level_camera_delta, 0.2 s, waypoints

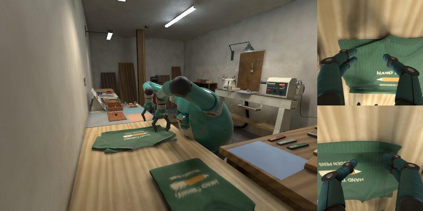R -79 383 1215, -1 100 1, 93 0 37, 60, tips 0 -39 146, 12 38 147, -12 38 147. L 17 380 972, -1 100 0, -93 -1 -37, 60, tips 0 39 146, 12 -38 147, -12 -38 147. Base. Camera 474, 0 21 98, 100 0 0

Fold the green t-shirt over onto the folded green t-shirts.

R501526504500500500501t500500500i500501500m500500500 L499526508500500500501t500500500i500500500m500500500
